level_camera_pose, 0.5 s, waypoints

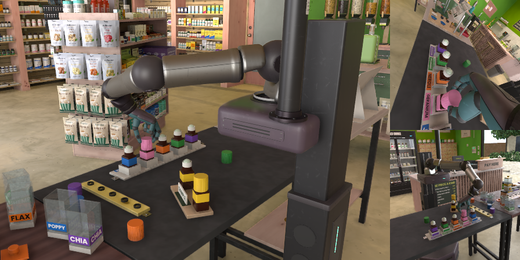R -185 470 1360, 0 100 0, 95 -1 33, 33, tips 12 23 124, 24 71 125, 6 71 125, -10 43 56, -22 41 51. Base. Camera 582, 0 30 95, 100 0 0
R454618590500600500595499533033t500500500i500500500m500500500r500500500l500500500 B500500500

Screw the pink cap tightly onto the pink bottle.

R454618590500600500599500486016t509536487i497481494m500482493r500499500l501500501
